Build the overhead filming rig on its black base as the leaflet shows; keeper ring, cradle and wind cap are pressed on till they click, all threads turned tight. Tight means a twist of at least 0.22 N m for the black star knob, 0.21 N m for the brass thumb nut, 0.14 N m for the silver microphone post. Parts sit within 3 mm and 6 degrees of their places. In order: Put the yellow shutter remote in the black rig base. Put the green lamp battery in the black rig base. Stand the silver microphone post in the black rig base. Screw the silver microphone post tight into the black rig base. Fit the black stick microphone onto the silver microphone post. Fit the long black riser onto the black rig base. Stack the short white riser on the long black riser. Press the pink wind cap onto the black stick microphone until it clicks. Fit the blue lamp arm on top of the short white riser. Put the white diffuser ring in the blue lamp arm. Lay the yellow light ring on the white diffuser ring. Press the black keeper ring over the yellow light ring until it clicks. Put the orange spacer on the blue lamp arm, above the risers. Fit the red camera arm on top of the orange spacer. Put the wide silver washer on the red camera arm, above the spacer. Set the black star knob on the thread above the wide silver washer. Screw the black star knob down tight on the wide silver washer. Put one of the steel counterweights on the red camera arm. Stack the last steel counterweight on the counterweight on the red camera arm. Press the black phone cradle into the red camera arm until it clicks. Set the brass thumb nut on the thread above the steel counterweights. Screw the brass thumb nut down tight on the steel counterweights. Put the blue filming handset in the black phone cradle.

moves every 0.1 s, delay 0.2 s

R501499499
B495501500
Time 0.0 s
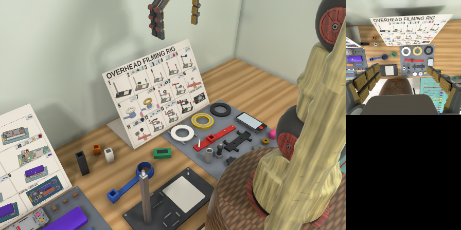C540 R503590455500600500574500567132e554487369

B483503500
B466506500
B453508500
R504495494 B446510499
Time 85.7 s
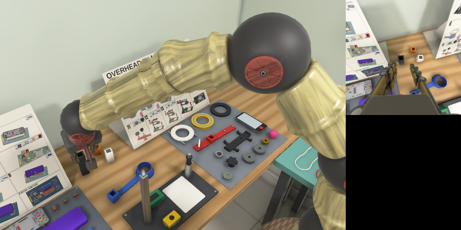C540 R433663401475585546587499549041e533548340

hold
hold
hold
hold
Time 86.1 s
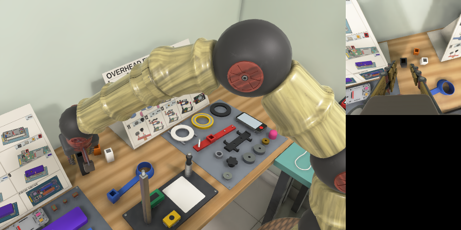C540 R429668404474585545586500551041e530550342

R500505505
R498513509
R496520512
R494520512501500501500
R495516509
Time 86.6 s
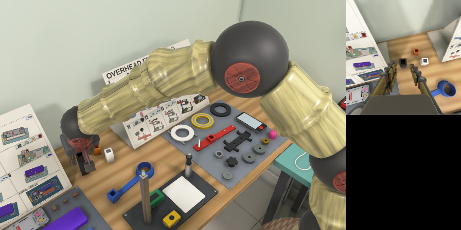C540 R428671405473585545586500551041e528552343

R497511506
R500504503
R501500502500500500500
hold
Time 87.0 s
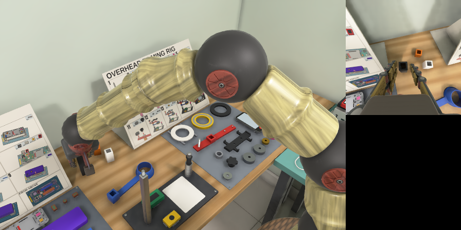C540 R426678409473585546586500550041e524556346

R501498500
hold
R502498500500500500475
hold
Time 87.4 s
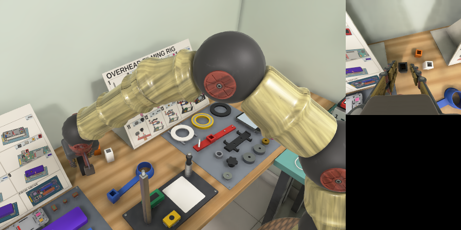C540 R426679410473585546586500550041e523557346

R501498500
hold
hold
hold
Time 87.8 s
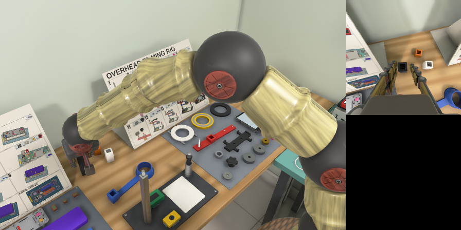C540 R426679410473585546586500550041e523557346

hold
hold
hold
hold
